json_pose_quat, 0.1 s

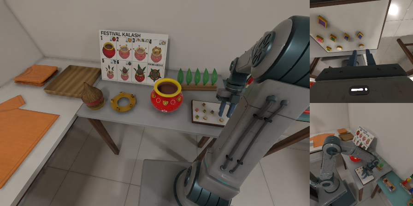R 364 -160 60, -43 5 -90, -10 -99 0, 27. Base. Camera 0 155 558, 64 4 -77, 6 -100 0
{"arm": {"position": [0.364, -0.160, 0.060], "rotation": [0.013, -0.974, 0.049, 0.221], "gripper": 0.027}, "base": [0.000, 0.000, 0.000]}

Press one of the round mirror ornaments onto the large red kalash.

{"arm": {"position": [0.353, -0.159, 0.037]}}
